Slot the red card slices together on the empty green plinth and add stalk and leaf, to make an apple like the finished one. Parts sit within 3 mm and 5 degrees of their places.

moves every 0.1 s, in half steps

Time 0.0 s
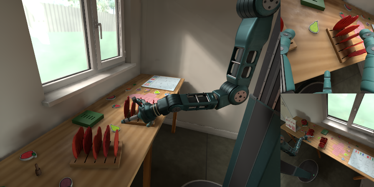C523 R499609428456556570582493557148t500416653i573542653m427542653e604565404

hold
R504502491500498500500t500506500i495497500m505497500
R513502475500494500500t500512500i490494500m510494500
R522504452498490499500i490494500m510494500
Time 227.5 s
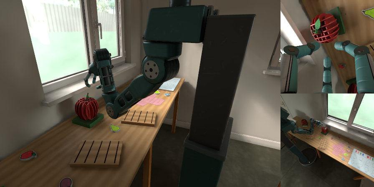C523 R434579467466591525516532407039t500472652i524514652m476514652e474594421

R503500503
hold
hold
hold
R493506512491500498500t500501500i499499500m501499500
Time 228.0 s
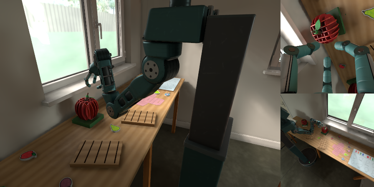C523 R434579467466591525515532406039t500472652i524514652m476514652e474594421

R484510526480500494500t500504499i494496498m506497498
R475516541472500492500t500501500i499499500m501499500
R472520548469500491500t500504499i494497498m506497498
R471520550467500489500t500500501i502501501m498501501
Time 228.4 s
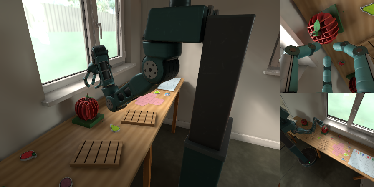C523 R430583474471595508517513402033t500474652i521512652m479512652e473587429

R471520550465500490500
R471520550465500490500
R471520550465500492500t500499500
R470520548467500491500
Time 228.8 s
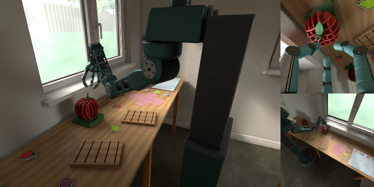C523 R424587484479596483517486402035t500474653i523513652m478513652e470573439

R472520546470500493500
R474522537474500494500
R476524530478500495500
R483528516485500495500
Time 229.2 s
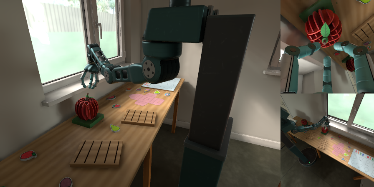C523 R419591491485592463516466407036t500474652i523513652m477513652e468555447

R488530501
R494524493
R497514495
hold
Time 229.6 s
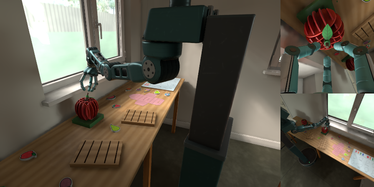C523 R417596490486591461515463409036t500474652i523513652m477513652e468554447

hold
hold
R497510495
R495522489500502498500
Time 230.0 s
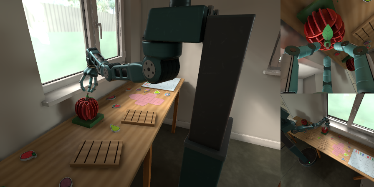C523 R417598490486591461515463408036t500474652i523513652m477513652e468555447

R495528487
R495528487501502498500
R495528487501502498500
R495524489501502498500
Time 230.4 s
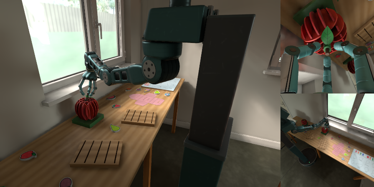C523 R416603487487591462513463408036t500474652i523513652m477513652e467560444

R497514495
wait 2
Rt500502500i498499500m502499500
Rt500505500i496498500m504498500
hold
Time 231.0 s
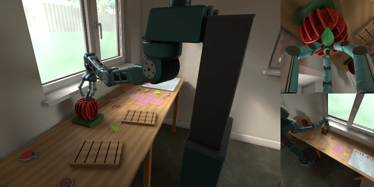C523 R416605487487592462513463408032t500475652i521512652m479512652e467561444

Rt500505500i496498500m504498500
Rt500505500i496498500m504498500
Rt500505500i496498500m504498500
Rt500505500i496498500m504498500
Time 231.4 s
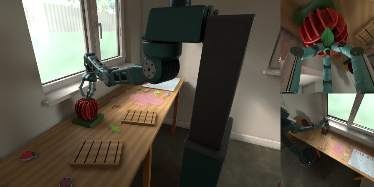C523 R416605487487592462513463408021t500482652i517510652m483510652e467561444

Rt500505500i496498500m504498500
Rt500505500i496497500m504498500
Rt500499500i499500500m502499500
Rt500504498i494497497m505497497
